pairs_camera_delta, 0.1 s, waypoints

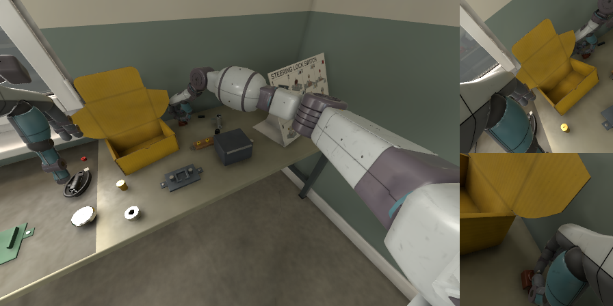R -240 -164 815, -8 69 72, -95 -28 16, 0, tips 24 47 133, 28 67 135, 9 54 86. L -347 -4 348, 0 70 71, 46 63 -63, 119, tips 22 14 152, 30 -130 154, 6 -130 154. Base. Camera 484, 0 -70 -71

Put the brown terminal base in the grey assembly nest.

R: position x=+9 y=-7 z=-13 rotation rx=+0.0 ry=+0.3 rz=+0.4 thumb thumb_x=+0 thumb_y=+4 thumb_z=-2 index index_x=+0 index_y=-4 index_z=-2 middle middle_x=+0 middle_y=+1 middle_z=-3 | L: position x=+0 y=+0 z=+0 | base forward=+0 left=+0 turn_left=+0.0
